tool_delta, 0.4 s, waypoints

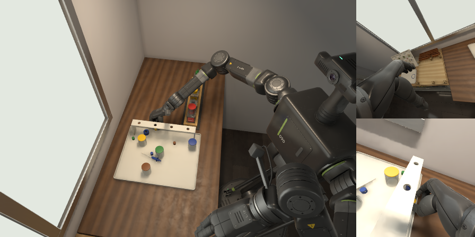R -129 1119 802, -8 94 -33, -97 0 24, 3, tips 15 34 124, 16 60 125, 6 44 68, -10 41 59, -21 40 54. L 103 594 139, 1 100 0, 96 0 28, 96, tips 15 12 123, 21 -106 124, 4 -106 125, -13 -107 122, -28 -104 102. Base. Camera 1154, 0 79 61, 100 0 0

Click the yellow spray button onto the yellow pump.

R486487454503500493498t502512496i502489496m500500496r500501497l500501498 L500500500 B500500500
